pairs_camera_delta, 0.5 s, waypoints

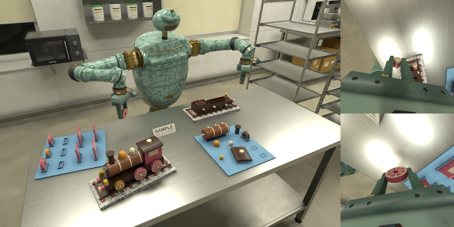R -249 1 1149, 1 86 51, -25 49 -83, 52. L 471 -210 1433, 1 85 52, -13 52 -85, 20. Base. Camera 719, -1 -85 -52

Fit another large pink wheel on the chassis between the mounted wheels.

R: position x=+174 y=-57 z=+90 rotation rx=+0.7 ry=+16.6 rz=+9.5 grip=-4 | L: position x=+0 y=+0 z=+0 grip=-5 | base forward=+0 left=+0 turn_left=+0.0
